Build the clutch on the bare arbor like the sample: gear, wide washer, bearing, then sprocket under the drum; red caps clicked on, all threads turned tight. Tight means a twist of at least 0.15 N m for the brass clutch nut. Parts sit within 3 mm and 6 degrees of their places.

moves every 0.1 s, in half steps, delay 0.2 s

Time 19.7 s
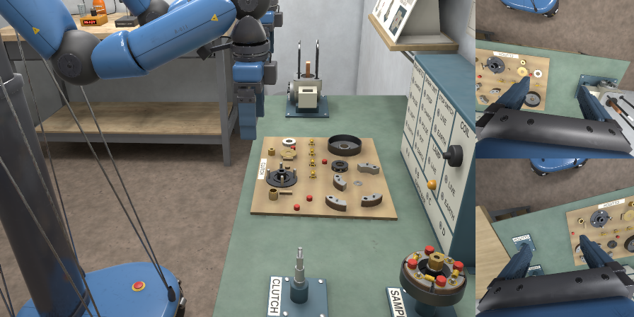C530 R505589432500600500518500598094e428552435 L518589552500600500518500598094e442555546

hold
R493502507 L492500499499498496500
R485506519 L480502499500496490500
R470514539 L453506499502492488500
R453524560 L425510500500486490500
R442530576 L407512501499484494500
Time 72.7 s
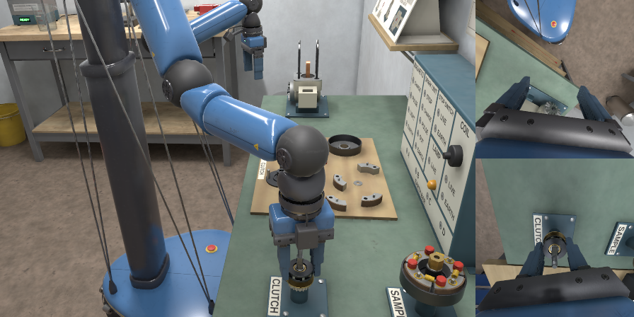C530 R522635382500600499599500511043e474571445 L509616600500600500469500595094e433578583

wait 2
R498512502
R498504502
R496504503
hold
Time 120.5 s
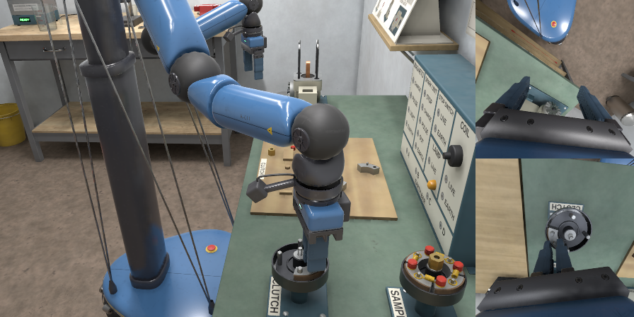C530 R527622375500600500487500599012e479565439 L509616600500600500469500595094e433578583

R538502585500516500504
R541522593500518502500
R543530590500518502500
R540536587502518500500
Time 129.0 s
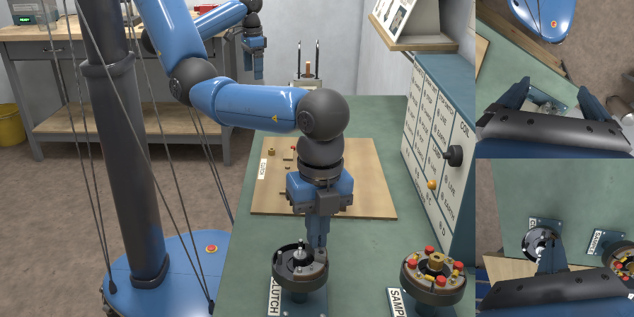C530 R529624386500600500598500519004e477570447 L509616600500600500469500595094e433578583

hold
hold
hold
R500502500500500500510
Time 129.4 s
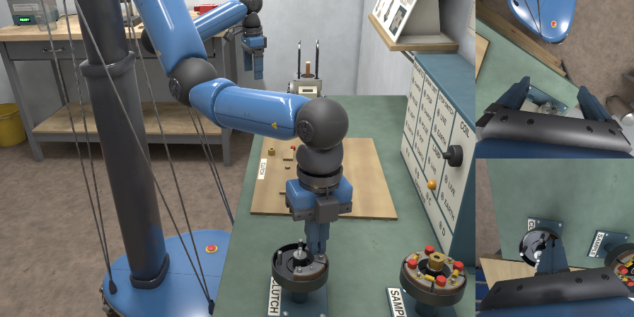C530 R529626386500600500598500519004e477570447 L509616600500600500469500595094e433578583

R500502500500500500508
hold
hold
hold
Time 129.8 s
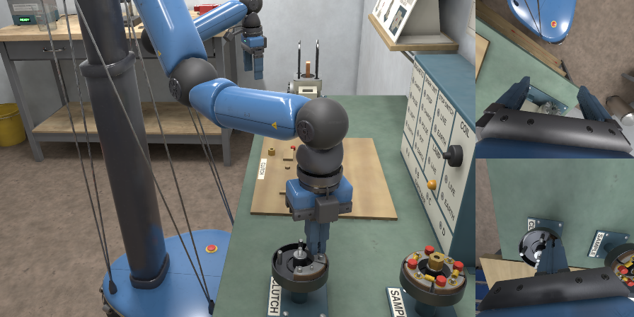C530 R529626386500600500598500519006e477570447 L509616600500600500469500595094e433578583

hold
hold
hold
hold
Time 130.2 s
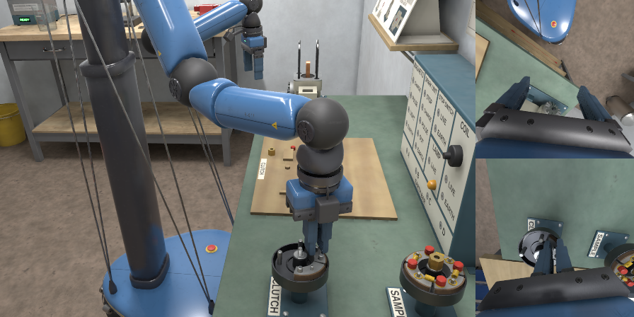C530 R529626386500600500598500519012e477570447 L509616600500600500469500595094e433578583

R498488500
R500474502
R507458517500496500500
R514452538500492500500
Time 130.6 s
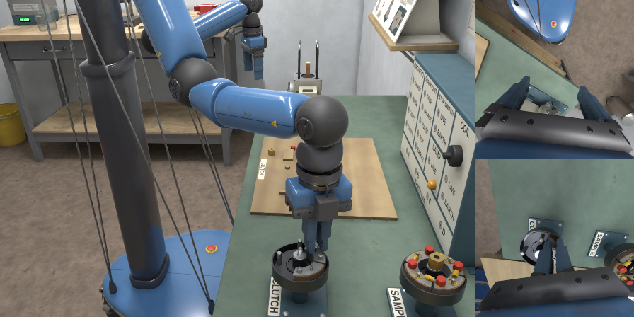C530 R529625387500600500598500519012e477570447 L509616600500600500469500595094e433578583

R525474565500488500500
R534500584500484500504
R535518592502484502500
R535524592502484502500
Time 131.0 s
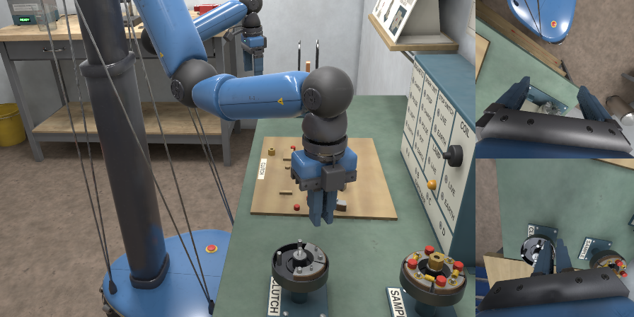C530 R533618397500600500596500526012e477572451 L509616600500600500469500595094e433578583

R535530590500484500500
R535534588500484498500
R533536588502484500500
R533536588502484500500
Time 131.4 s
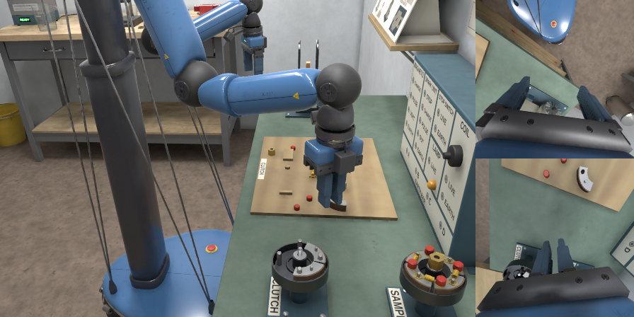C530 R541624418500600500592501538016e476576461 L509616600500600500469500595094e433578583

R532536586500484500500
R532536582500484500500
R527534568502486498500
R521532553502490498500
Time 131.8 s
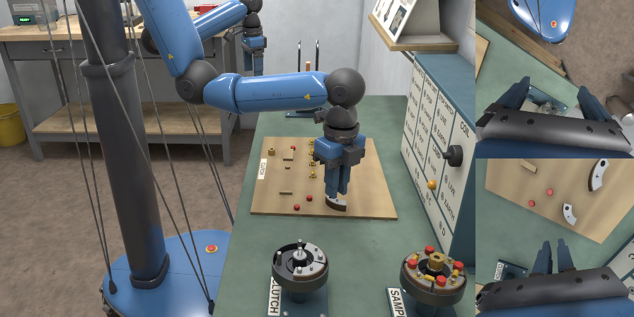C530 R548632437499600500587501549016e476577469 L509616600500600500469500595094e433578583

R511528531
R504520513500498500500
R501510504
hold
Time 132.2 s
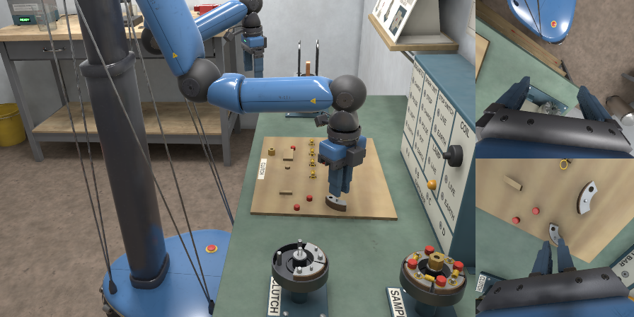C530 R552639447500600500584500555016e476577472 L509616600500600500469500595094e433578583

hold
hold
R500500500
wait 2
R500506500
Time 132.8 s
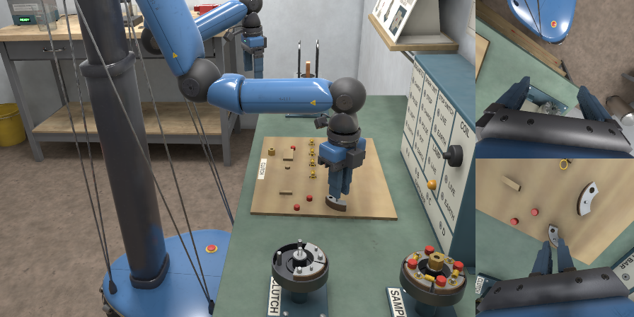C530 R552640447500600500583500555016e476577472 L509616600500600500469500595094e433578583

R498514500
R498520502
R498520502
R500516500
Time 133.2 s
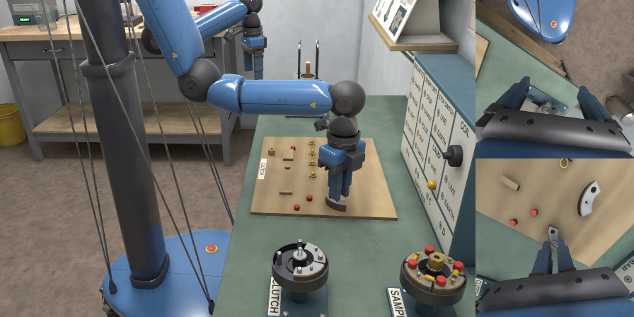C530 R552642447500600500584500555016e476577472 L509616600500600500469500595094e433578583

R500510500
R500504500
R500502500
hold
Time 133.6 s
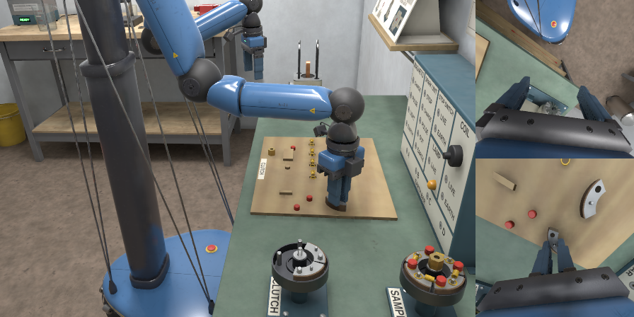C530 R552645447500600500583500555016e477577472 L509616600500600500469500595094e433578583

R500500500500500500484
hold
hold
hold
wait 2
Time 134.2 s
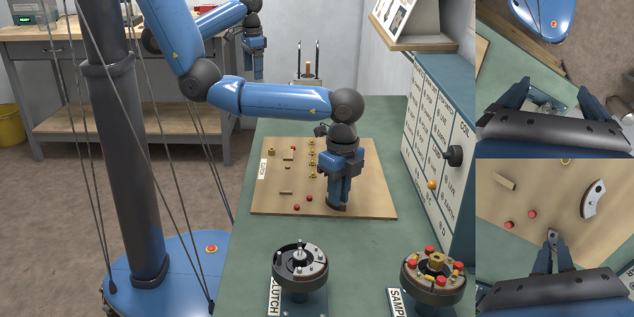C530 R552645447500600500583500555013e477577472 L509616600500600500469500595094e433578583

hold
hold
R500486500
R498468498
R494448489500502500500
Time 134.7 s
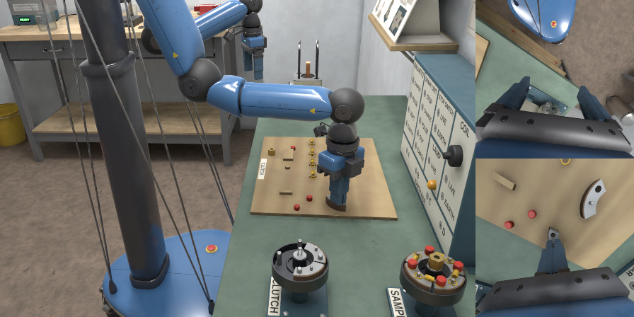C530 R552645447500600500583500555004e477577472 L509616600500600500469500595094e433578583

R486438474500504500500
R471454446500510500500
R456478418500514500500
R451484409500516502500
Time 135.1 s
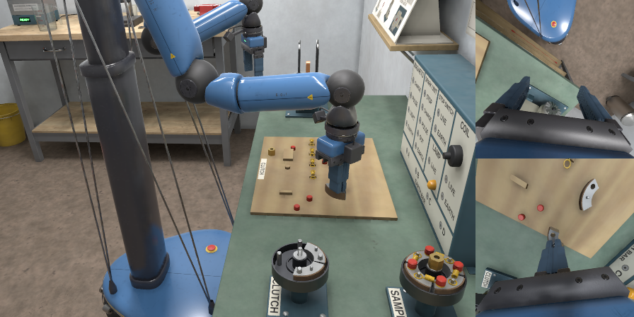C530 R550634443500600500585500553004e475578472 L509616600500600500469500595094e433578583

R451478409500516502500
R453466410498516500500
R454456414498514500500
R456450418500514500500
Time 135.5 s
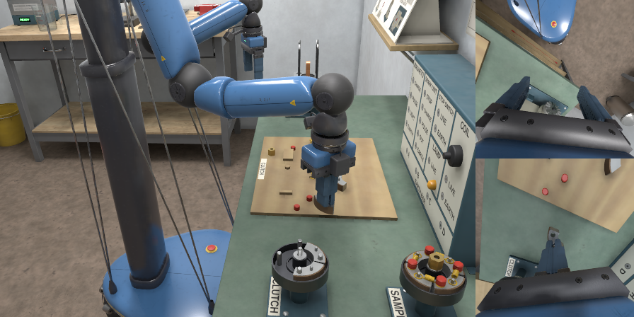C530 R539629423500600501591500542004e472578467 L509616599500600500469500595094e433578583

R457448420500514500500
R456450418498514500500
R454458416498516502500
R456474414500516502500
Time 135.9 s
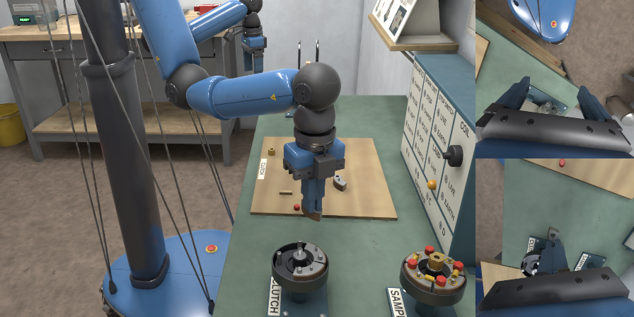C530 R529618404501600500595499532004e472576459 L509616600500600500469500595094e433578583

R456490416500514500500
R460500426500510500500
R468504440
R477504459498502500500
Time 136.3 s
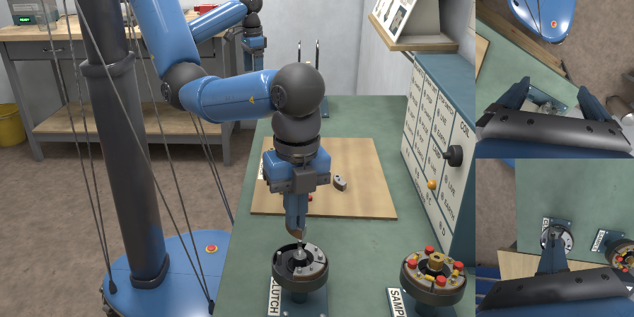C530 R519613386500600501598500521004e472573449 L509616600500600500469500595094e433578583

R486502474
R494500487
hold
hold
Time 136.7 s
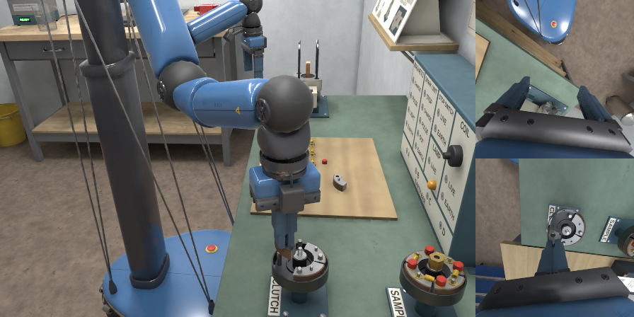C530 R515614377500600500598500520004e472570443 L509616600500600500469500595094e433578583

hold
hold
R498510500500498500500
R496520501500494500500
R498522500
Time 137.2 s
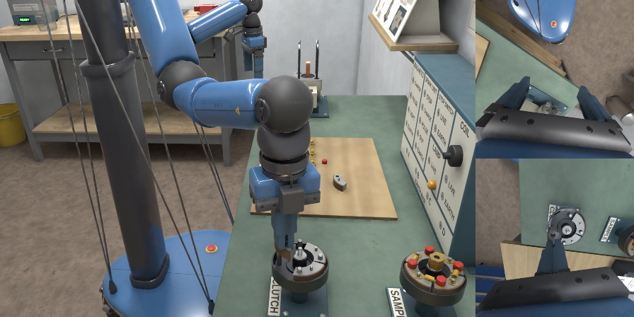C530 R515615377500600500598500520004e472570443 L509616600500600500469500595094e433578583

R500518500
R500516500
R500516500
R500522500
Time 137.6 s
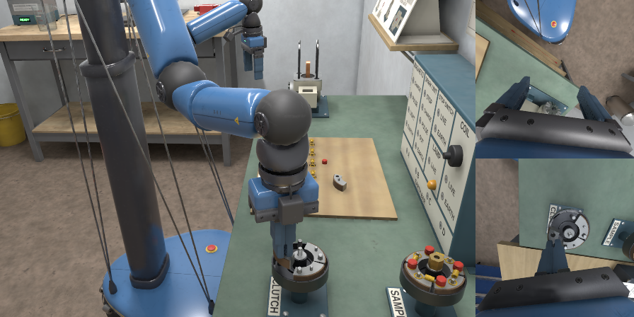C530 R514620377500600500597500522004e471571444 L509616600500600500469500595094e433578583

R500528500
R500524500
R500516500
hold
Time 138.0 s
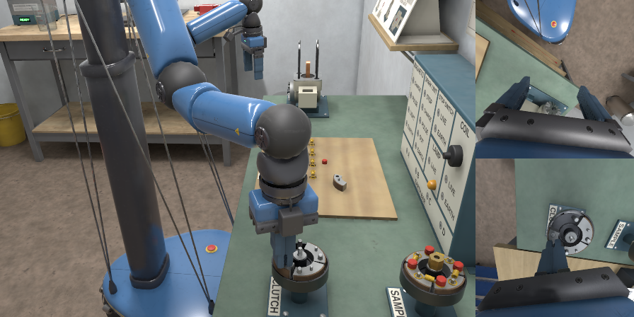C530 R514625377500600500597500522004e471571444 L509616600500600500469500595094e433578583

hold
R500502500500500500510
R500502500500500500508
hold
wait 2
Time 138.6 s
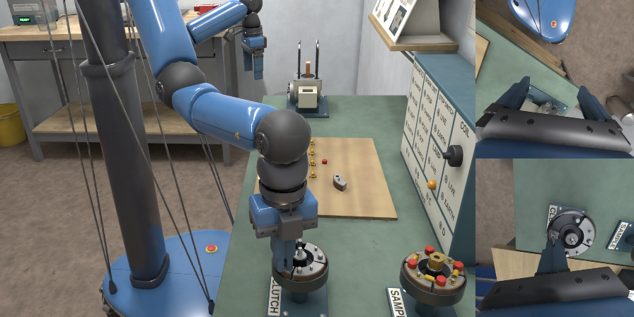C530 R514626377500600500597500522004e471571444 L509616600500600500469500595094e433578583

hold
hold
hold
R502488500
R503472504
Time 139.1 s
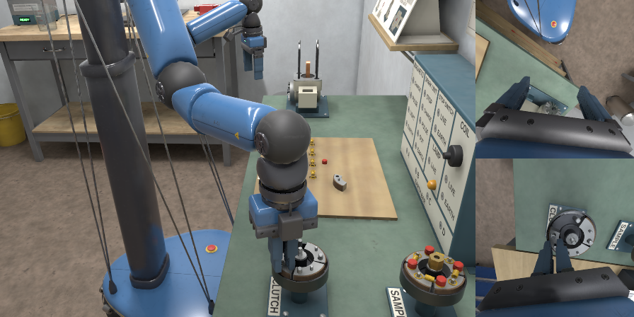C530 R514626377500600500597500522012e471571444 L509616600500600500469500595094e433578583

R509458519500502500500
R519454540
R529474564500506500500
R538502583500508500504
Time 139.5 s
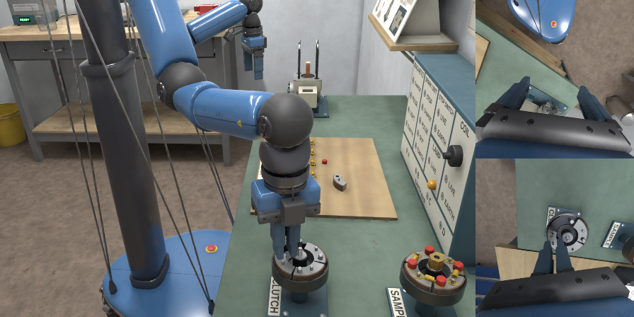C530 R516620380500600500598500522012e471571445 L509616599500600500469500595094e433578583

R543520590500508500500
R543530588502508500500
R540536585502506500500
R540538585500506500500
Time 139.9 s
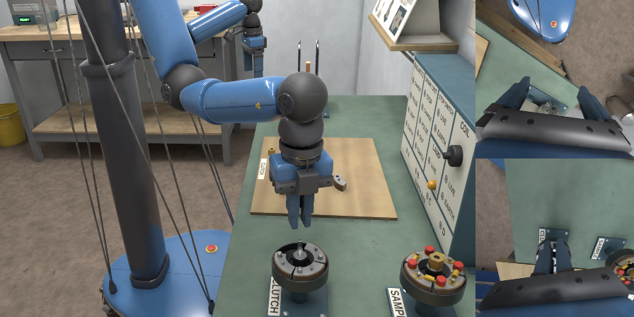C530 R524620398500600499599500516012e471575455 L509616600500600500469500595094e433578583

R538538585500508500500
R540536587500508500500
R543530588502508500500
R541524589502508500500
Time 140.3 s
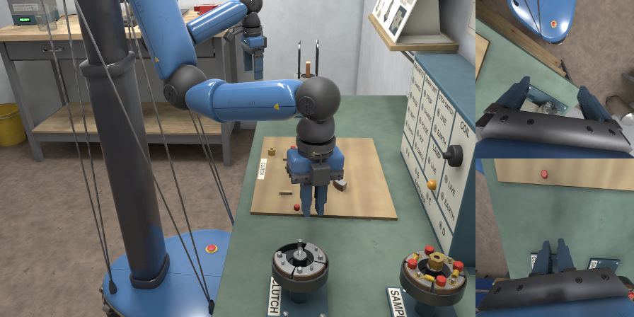C530 R533629417499600500599501511016e470578464 L509616600500600500469500595094e433578583

R541516591500506498500
R543510592500506498500
R543508590502508500500
R543506590502508500500
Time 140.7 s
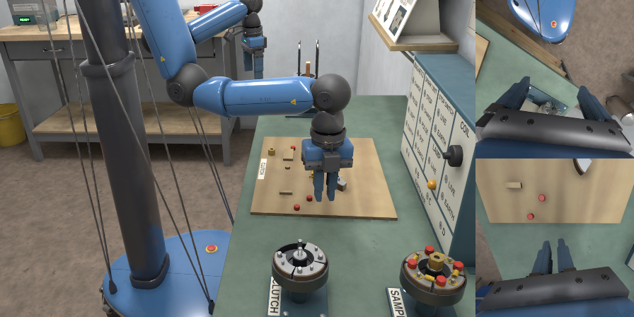C530 R543634437500600499600500505016e470579471 L509616600500600500469500595094e433578583

R543506592500508500500
R543506588500508500500
R537508575502506500500
R528512560502504498500
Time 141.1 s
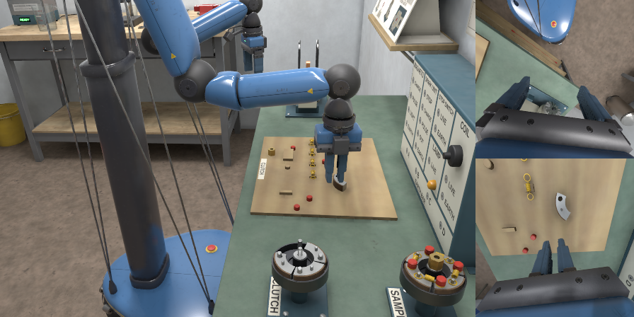C530 R552635458499600499600501499016e474579475 L509616600500600500469500595094e433578583

R518516538
R507518515502502500500
R501512504
R498504500500500500500
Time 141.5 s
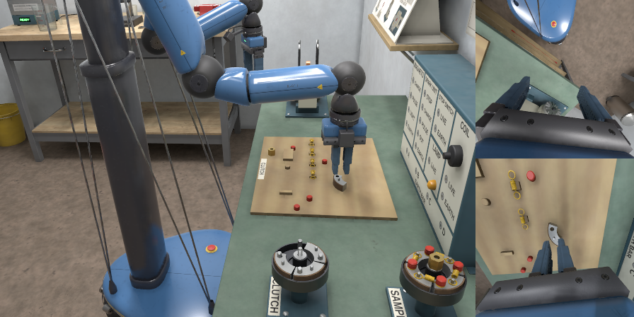C530 R558639469500600500600500496016e478577479 L509616600500600500469500595094e433578583

hold
hold
hold
R500506500
R498514500
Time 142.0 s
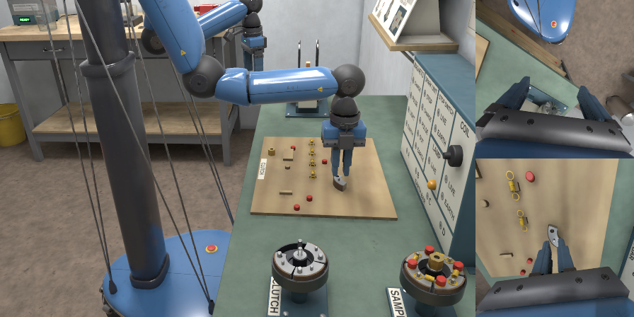C530 R557640469500600500600500496016e478577479 L509616600500600500469500595094e433578583

R498520500
R498522500
R500516500
R500510500
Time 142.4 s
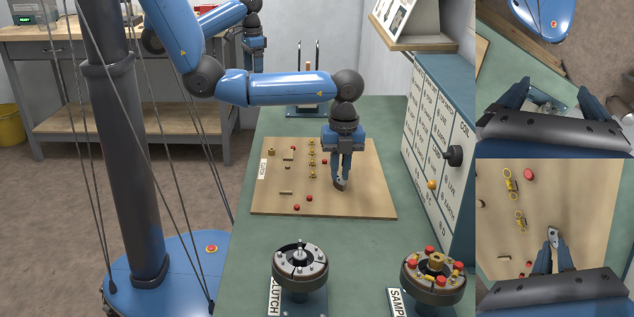C530 R557643469500600500600500496016e478577479 L509616600500600500469500595094e433578583

hold
hold
R500500500500500500484
hold
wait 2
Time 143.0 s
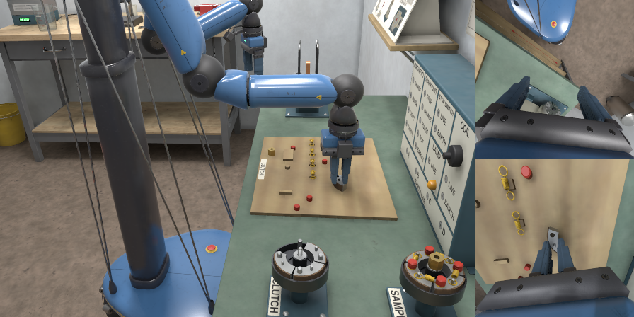C530 R557645469500600500600500496016e478577479 L509616600500600500469500595094e433578583

hold
hold
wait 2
R500484500
R500468498
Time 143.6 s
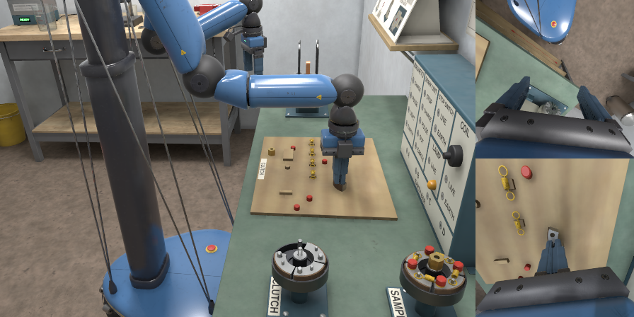C530 R557645469500600500600500496004e478577479 L509616600500600500469500595094e433578583

R494450489500506500500
R488440478500512500500
R477456457500522500500
R470482440500532500500
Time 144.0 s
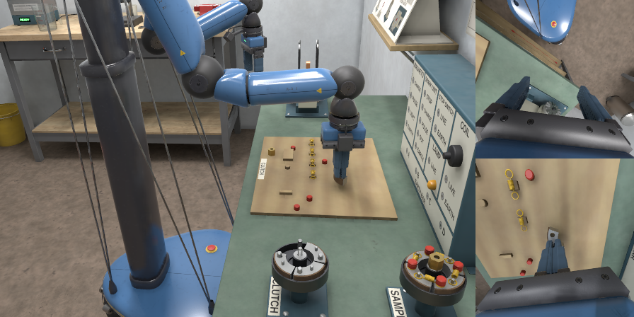C530 R557639468500600500600500494004e477578478 L509616600500600500469500595094e433578583

R467494432500536500500
R464496431500536502500
R464496431500536502500
R466492430498536500500
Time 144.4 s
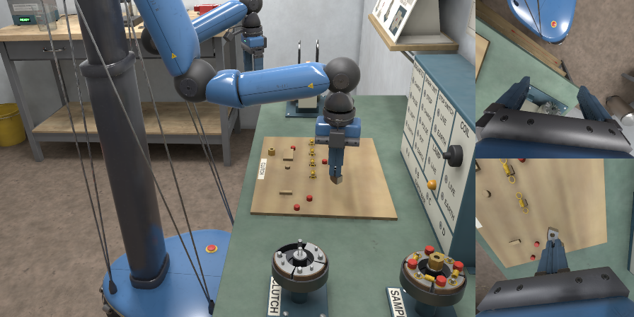C530 R551633456500600500596500472004e473579476 L509616600500600500469500595094e433578583

R467486432498536500500
R465480433500536500500
R464474431500536500500
R466468430498536500500
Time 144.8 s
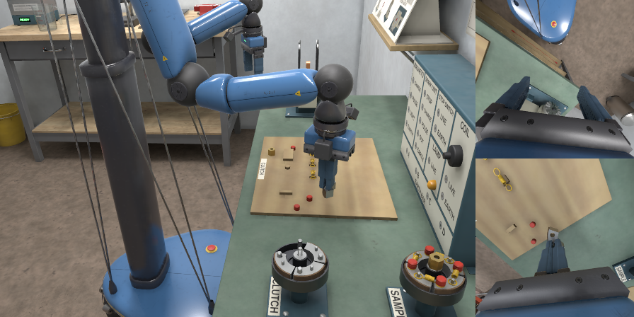C530 R543631441500600500585500447004e470579472 L509616600500600500469500595094e433578583

R467460432498536502500
R465456433500536502500
R467456432500536500500
R466458430498536500500
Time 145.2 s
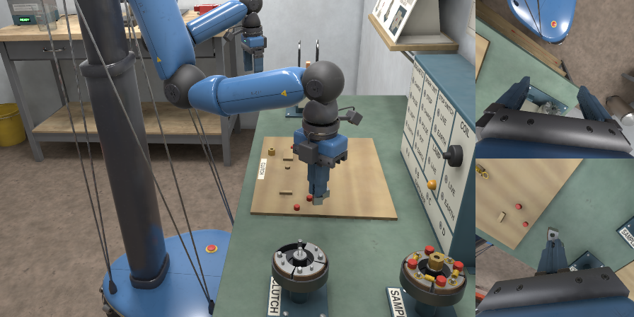C530 R535624426500600500567500425004e469579468 L509616600500600500469500595094e433578583

R464466431498536500500
R467474432500536500500
R467486432500536500500
R467496434500532500500
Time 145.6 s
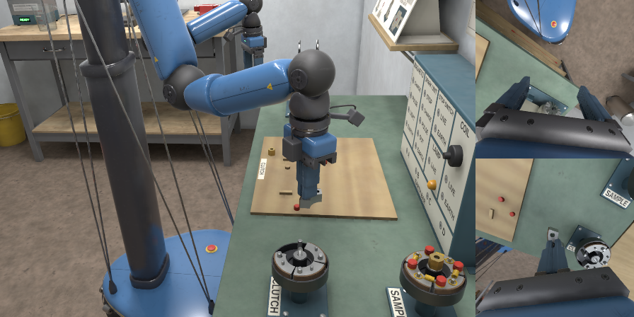C530 R528615410500600500543500410004e470578461 L509616600500600500469500595094e433578583

R468504438500524502500
R473504444498514502500
R479504459498506500500
R486504474
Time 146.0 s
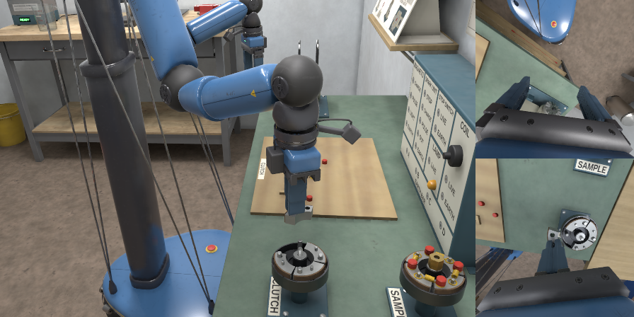C530 R520614396500600501521501402004e471575454 L509616600500600500469500595094e433578583

R492502489
hold
hold
hold
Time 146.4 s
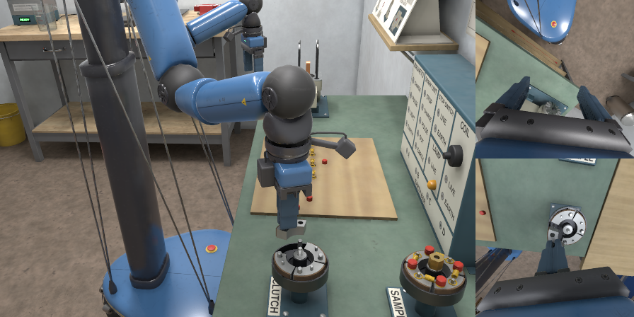C530 R517615389500600500518500402004e470574451 L509616600500600500469500595094e433578583

hold
R500510500
R500520500
R500522500
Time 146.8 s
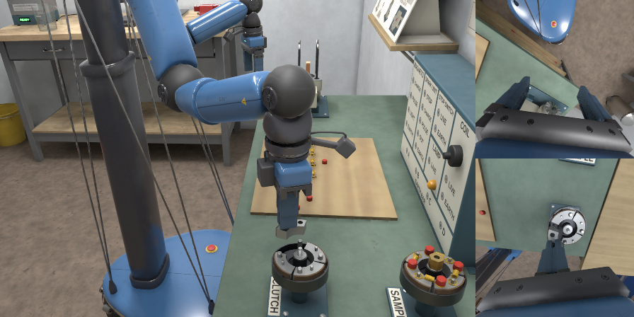C530 R517615389500600500518500402004e470574451 L509616600500600500469500595094e433578583

R500520500
R500516500
R500516500
R500522500
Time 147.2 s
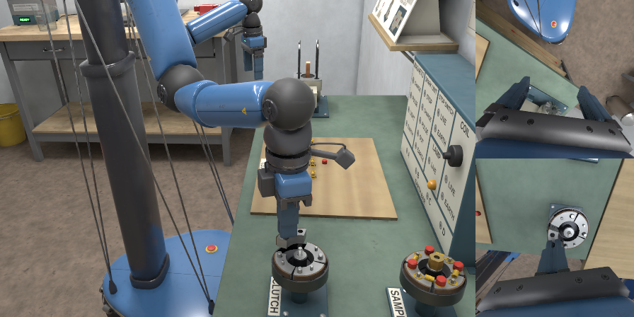C530 R517620389500600500518500402004e470575452 L509616600500600500469500595094e433578583

R500528500
R500524500
R500514500
R500506500
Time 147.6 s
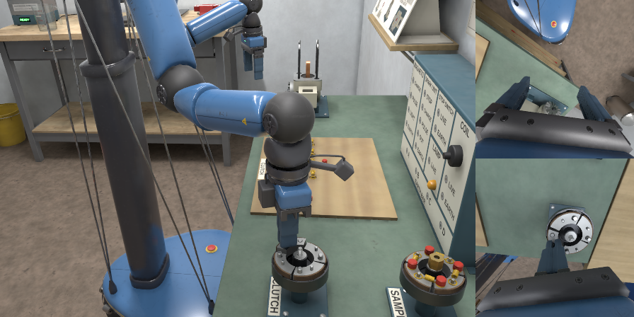C530 R517625389500600500518500402004e469575452 L509616600500600500469500595094e433578583

hold
hold
R500502500500500500510
R500502500500500500508
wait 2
